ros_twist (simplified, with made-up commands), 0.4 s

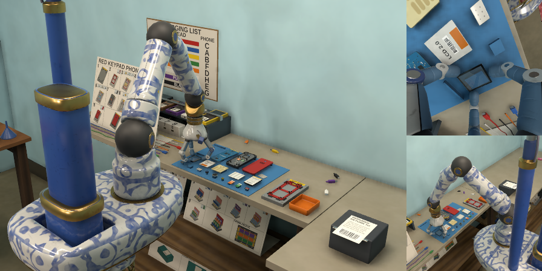R 480 146 6, -1 0 -100, -45 89 0, 53, tips 0 -34 136, 30 18 135, -30 17 136. Base. Camera -786 -1014 838, 69 61 -39, 66 -75 0

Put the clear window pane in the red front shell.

twist: {linear: {x: -0.001, y: 0.001, z: -0.002}, angular: {x: 0.00, y: 0.00, z: 0.00}}
gripper: {position: 0.045}
thumb: {thumb_x: 0.000, thumb_y: 0.012, thumb_z: -0.009}
index: {index_x: -0.014, index_y: -0.006, index_z: -0.009}
middle: {middle_x: 0.013, middle_y: -0.005, middle_z: -0.007}
cmd_vel: {linear: {x: 0.000, y: 0.000}, angular: {z: 0.000}}
